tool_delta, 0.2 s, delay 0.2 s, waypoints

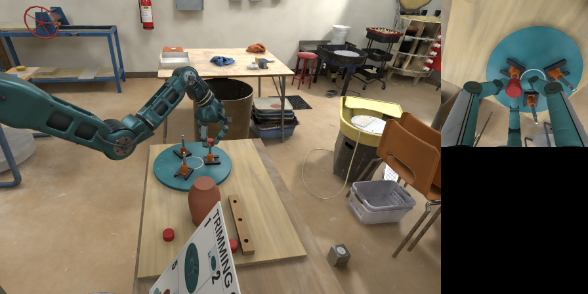R -21 498 775, 2 100 2, -98 2 -18, 21, tips 0 -20 150, 16 9 149, -16 9 149. Base. Camera 608, 2 56 83, 100 -3 0

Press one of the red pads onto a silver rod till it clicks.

R501501516498501501499t500531481i464480470m535479471 B500500500
